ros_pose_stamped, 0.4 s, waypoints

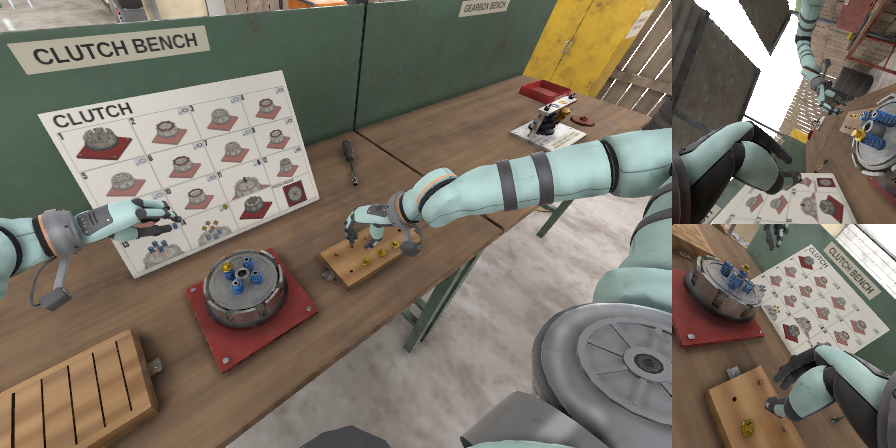R 426 -296 103, 9 5 -99, 88 47 10, 18, tips 13 24 104, 20 55 105, 5 55 105. L 538 21 195, 31 -65 -70, 11 75 -65, 5, tips 13 -27 105, 13 -52 106, 6 -37 62. Base. Head -29 41. Camera 117 -43 550, 60 -37 -71, -48 -87 5
right_pose: {position: {x: 0.4256, y: -0.2957, z: 0.1029}, orientation: {x: 0.514, y: 0.856, z: 0.043, w: 0.028}}
right_gripper: {position: 0.0184}
right_thumb: {thumb_x: 0.0126, thumb_y: 0.0236, thumb_z: 0.1043}
right_index: {index_x: 0.0201, index_y: 0.0546, index_z: 0.1053}
right_middle: {middle_x: 0.0054, middle_y: 0.0546, middle_z: 0.1050}
left_pose: {position: {x: 0.5383, y: 0.0207, z: 0.1950}, orientation: {x: -0.003, y: 0.921, z: -0.352, w: 0.165}}
left_gripper: {position: 0.0046}
left_thumb: {thumb_x: 0.0128, thumb_y: -0.0271, thumb_z: 0.1045}
left_index: {index_x: 0.0128, index_y: -0.0519, index_z: 0.1057}
left_middle: {middle_x: 0.0056, middle_y: -0.0365, middle_z: 0.0621}
base: {forward: 0.0000, left: 0.0000, turn_left: 0.000}
head: {pan: -0.509, tilt: 0.708}

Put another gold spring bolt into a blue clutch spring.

right_pose: {position: {x: 0.4220, y: -0.3230, z: 0.0525}, orientation: {x: 0.442, y: 0.895, z: 0.048, w: 0.025}}
right_gripper: {position: 0.0185}
right_thumb: {thumb_x: 0.0121, thumb_y: 0.0230, thumb_z: 0.1046}
right_index: {index_x: 0.0201, index_y: 0.0552, index_z: 0.1054}
right_middle: {middle_x: 0.0053, middle_y: 0.0551, middle_z: 0.1052}
left_pose: {position: {x: 0.5386, y: 0.0206, z: 0.1948}, orientation: {x: -0.003, y: 0.921, z: -0.352, w: 0.165}}
left_gripper: {position: 0.0050}
left_thumb: {thumb_x: 0.0128, thumb_y: -0.0275, thumb_z: 0.1046}
left_index: {index_x: 0.0125, index_y: -0.0524, index_z: 0.1056}
left_middle: {middle_x: 0.0055, middle_y: -0.0365, middle_z: 0.0619}
base: {forward: 0.0002, left: -0.0001, turn_left: 0.000}
